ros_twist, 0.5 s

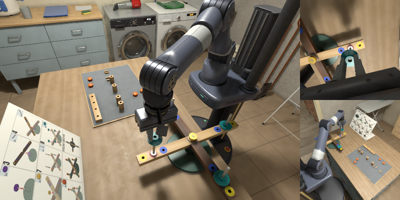R 565 350 196, -1 0 -100, 100 5 -1, 22. Base. Camera 696 637 636, -26 -69 -67, -94 34 2

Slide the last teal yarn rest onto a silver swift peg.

twist: {linear: {x: 0.002, y: -0.002, z: -0.035}, angular: {x: -0.01, y: -0.01, z: 0.00}}
gripper: {position: 0.000}
cmd_vel: {linear: {x: 0.000, y: 0.000}, angular: {z: 0.000}}
